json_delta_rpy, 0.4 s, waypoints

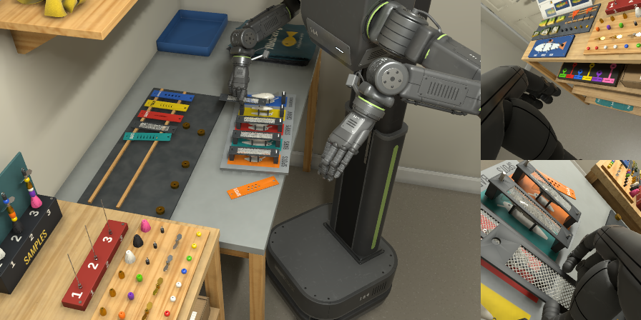R 246 -263 914, 1 0 -100, 63 77 1, 21, tips 14 15 91, 14 61 91, 5 38 53, -8 35 47, -18 35 43. L 380 389 1207, 0 0 -100, -99 -17 0, 81, tips 13 10 103, 18 -89 104, 3 -90 105, -11 -90 102, -24 -88 86. Base. Camera 958 1015 1963, -35 -65 -67, -87 49 -2

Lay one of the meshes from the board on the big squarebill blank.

{"right": {"position": {"x": -70.7, "y": 8.7, "z": -20.9}, "rotation": {"roll": -0.1, "pitch": 0.5, "yaw": 1.0}, "grip": 0.08, "thumb": {"thumb_x": -0.3, "thumb_y": 4.2, "thumb_z": -1.6}, "index": {"index_x": 0.4, "index_y": -6.5, "index_z": -2.1}, "middle": {"middle_x": 0.0, "middle_y": 0.0, "middle_z": -0.1}, "ring": {"ring_x": -0.1, "ring_y": -0.7, "ring_z": 0.6}, "little": {"little_x": 0.3, "little_y": 0.1, "little_z": 0.1}}, "left": {"position": {"x": -1.0, "y": 0.7, "z": -0.1}, "rotation": {"roll": 0.1, "pitch": 0.0, "yaw": 0.0}}, "base": {"forward": 0.0, "left": 0.3, "turn_left": 0.0}}
